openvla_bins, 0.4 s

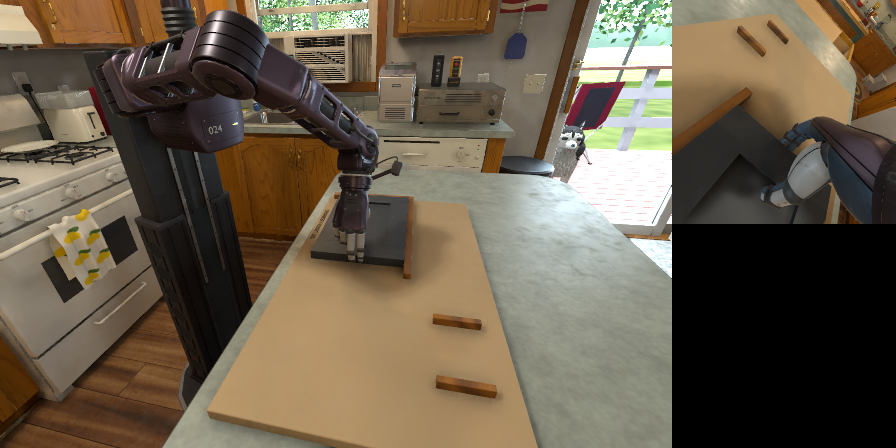R 48 42 659, 8 72 68, -21 68 -70, 55, tips 13 6 105, 20 74 105, 5 74 105, -8 34 56, -18 33 50. Base. Camera 400, -3 -88 -48

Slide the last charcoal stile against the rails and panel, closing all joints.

128 129 126 128 128 128 129 128 128 128 127 126 128 129 126 128 128 128 128 128 128 128 128 128 128
